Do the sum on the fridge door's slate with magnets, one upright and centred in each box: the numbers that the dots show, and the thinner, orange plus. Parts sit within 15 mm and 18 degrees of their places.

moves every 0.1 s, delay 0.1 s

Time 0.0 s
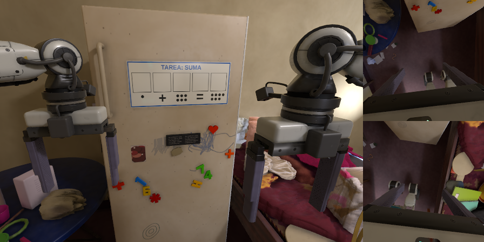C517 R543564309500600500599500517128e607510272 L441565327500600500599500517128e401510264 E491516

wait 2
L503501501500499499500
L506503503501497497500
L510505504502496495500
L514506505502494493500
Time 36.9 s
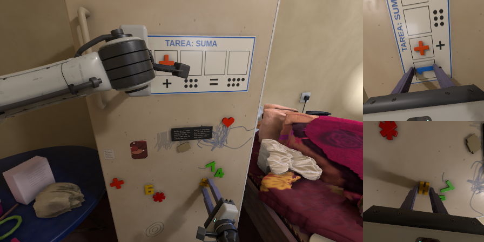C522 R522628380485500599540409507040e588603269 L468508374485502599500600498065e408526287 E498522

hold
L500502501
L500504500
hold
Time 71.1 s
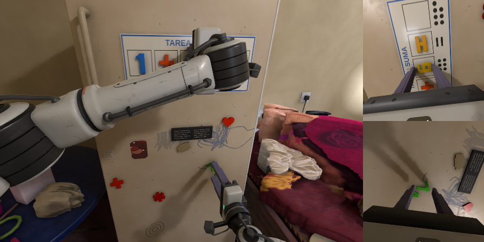C522 R527607378485500599494400499058e599592271 L503508380485501599500600499056e444529293 E498522

hold
L500503501
L500504500
L500504500500500500500
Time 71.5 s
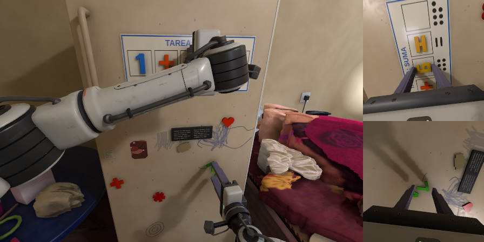C522 R527607378485500599494400499058e599592271 L503509380485501599500600499056e444530293 E498522

hold
L500500499
L500500499
hold
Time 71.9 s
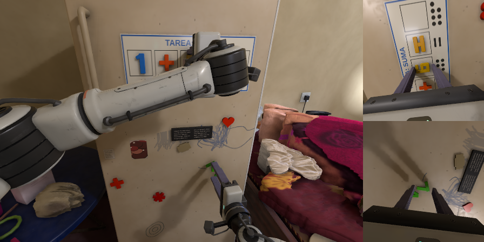C522 R527607378485500599494400499058e599592271 L503509380485501599500600499056e444530293 E498522

hold
R498500506
R496500512
R496500513
R498500510
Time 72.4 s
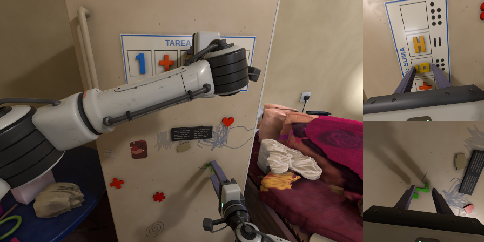C522 R526607380485500599494400499058e598593272 L503509380485501599500600499056e443530293 E498522

R499500506
R500500503
R501500502
R503500501
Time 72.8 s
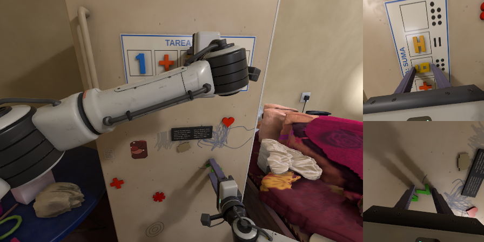C522 R526607383485500599494400499058e596593274 L503509380485501599500600499056e444530293 E498522

R503500500
R503500500
hold
hold
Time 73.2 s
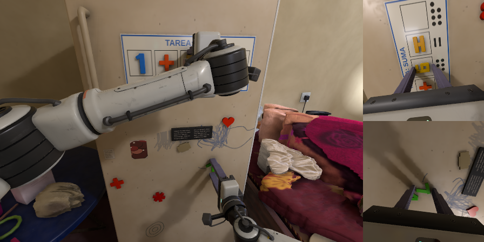C522 R527607384485500599494400499058e597592273 L503509380485501599500600499056e444530293 E498522

R500500500500500501497
hold
hold
R500500500500500500497
hold
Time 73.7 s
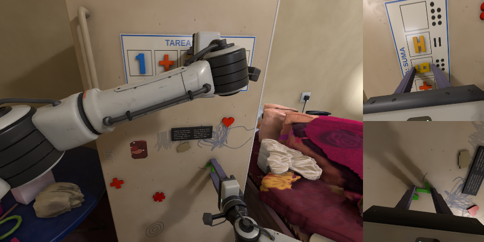C522 R527607384485500599495400499052e597592273 L503509380485501599500600499056e444530293 E498522

R500500500500500500497
hold
hold
R500500499499500500497
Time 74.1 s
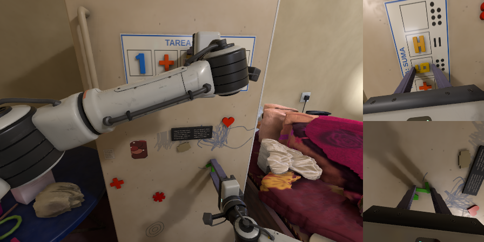C522 R527607384485500599495400499050e596593273 L503509380485501599500600499056e443530293 E498522

R500500500
hold
hold
R502500491 L501500492
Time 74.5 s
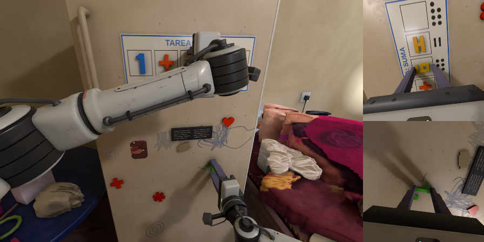C522 R527607384485500599495400500050e597592273 L503509380485501599500600499056e444530293 E498522

R504496482 L500501481500500500540
R507478478500500501500 L490504468500500500540
R510458479500500503500e524481494 L476508461500500500540e468501501
R510444485499500505500e523473499 L462512462500500500540e457503500
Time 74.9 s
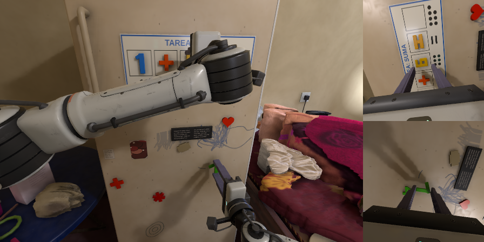C522 R529601376485500599497400500050e601591270 L500511369486501599500600499066e440530294 E498522

R510438493499500505500e518472502 L453515467500499500540e451508498
R509436498500500504500e514472504 L448517472500499500532
R509437500500500504500e512471505 L446516473
R509437500500500505500e509470506 L446516474
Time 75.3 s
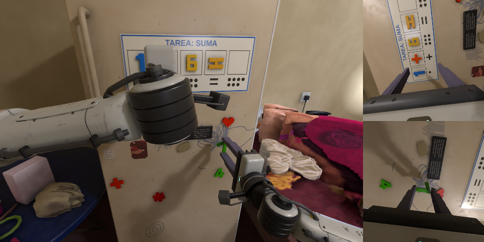C522 R534574373484500599504400501050e610579270 L480517354486500599500600500104e419533292 E498522

R509436501499500505500 L449516475
R510437502499500505500 L461513480
R509437502500500505500 L474508487
R510438504500500504500 L487504494
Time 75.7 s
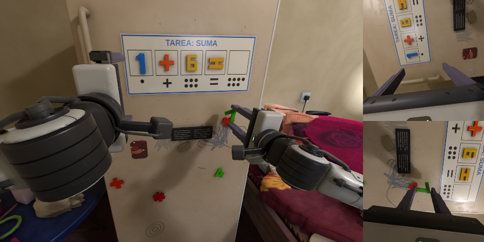C522 R538545373484500599511401502050e613566273 L461523344486500599500600500128e398539285 E498522

R509437505500500504500
R508437507499500505500e494468510
R507441511499500505500
R504455517500500504500
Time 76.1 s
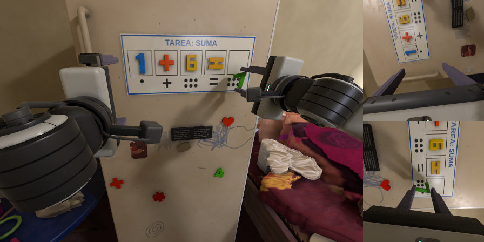C522 R542514377484501599519402504050e611549278 L458523344485500599500600500128e396540284 E498522

R501472521
R500487517
R499496510
R500500505
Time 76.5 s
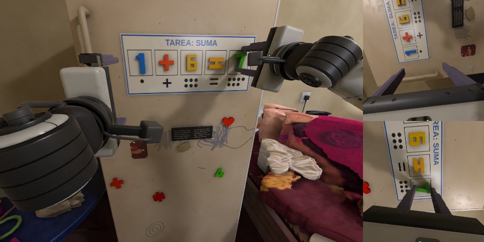C522 R542506384484500599520402504050e607546282 L458523344485500599500600500128e396540284 E498522

R500501502
R500500501
hold
R500500500
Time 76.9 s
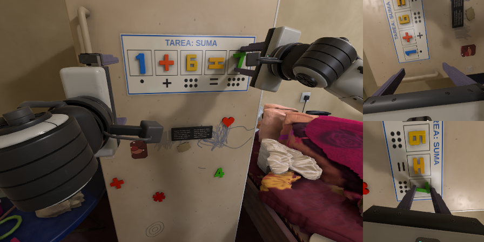C522 R542506385484500599520402503050e606546282 L458523344485500599500600500128e396540284 E498522

hold
R500500500499500500510
R500500500
hold
hold
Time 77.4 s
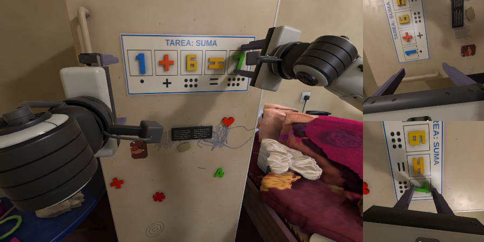C522 R542506385484501599520402504060e606546282 L458523344485500599500600500128e396540284 E498522

hold
hold
R501500500500501503500
R502501501500501505500
hold
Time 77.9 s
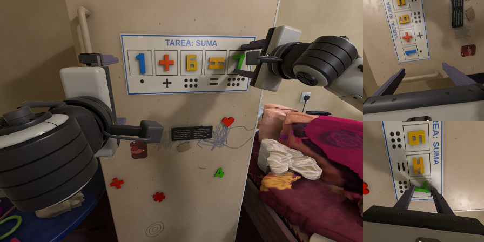C522 R542506385485501599522403504060e606546283 L458523344485500599500600500128e396540284 E498522

R500501502499500501500
R499500502499500500500
R499500502
R499501502
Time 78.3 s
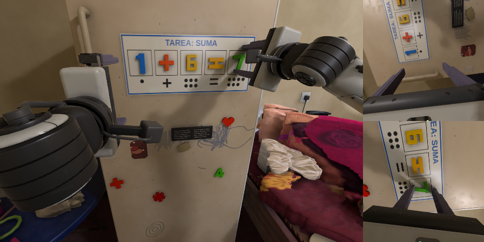C522 R542507385485501599525403505060e605546283 L458523344485500599500600500128e396540284 E498522

R499501502
R499502502
hold
R499504501500500500500
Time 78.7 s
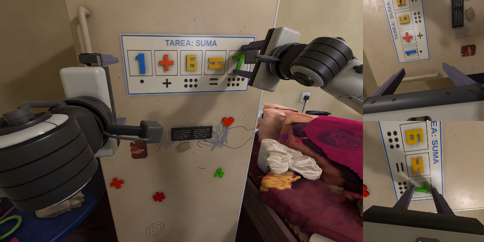C522 R542507386485501599525403504060e605546283 L458523344485500599500600500128e396540284 E498522

R499505501
R499505500
hold
hold
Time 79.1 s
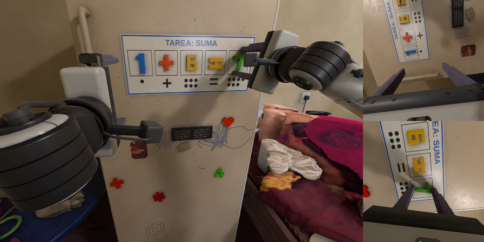C522 R542508386485500599525403504060e605547283 L458523344485500599500600500128e396540284 E498522

R500500500
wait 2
R501500492
R503501481500500499540
R508507467501500495540
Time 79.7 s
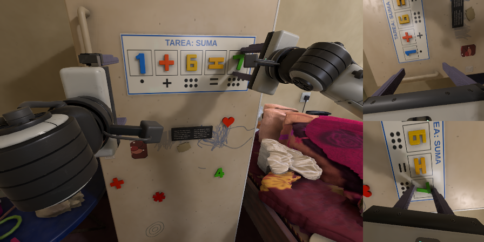C522 R542508384485501599525403504060e606547282 L458523344485500599500600500128e396540284 E498522

R513515457502500490540
R518525455502500487540
R520531460502500486540e534505457
R516527470501500489540
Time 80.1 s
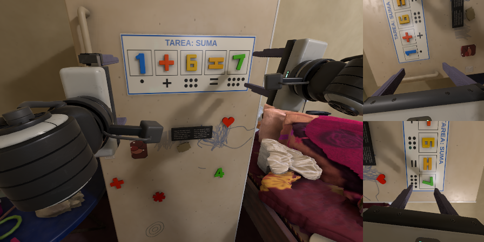C522 R547515367485500599512401501083e617550271 L458523344485500599500600500128e395540284 E498522

R510519480501500493528
R504510491
hold
hold
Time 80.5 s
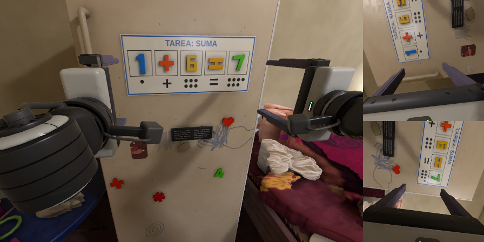C522 R552524358485499599500400499127e625551260 L458524344485500599500600500128e395540284 E498522

hold
hold
hold
hold
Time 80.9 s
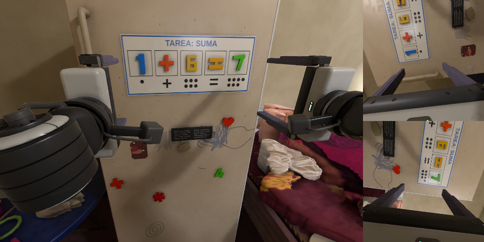C522 R552524358485499599500400499128e625551260 L458524344485500599500600500128e395540284 E498522

hold
hold
hold
hold
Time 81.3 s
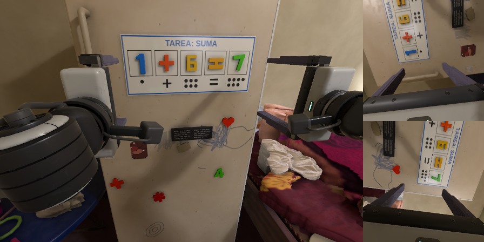C522 R552524358485499599500400499128e625551260 L458524344485500599500600500128e396540284 E498522

done
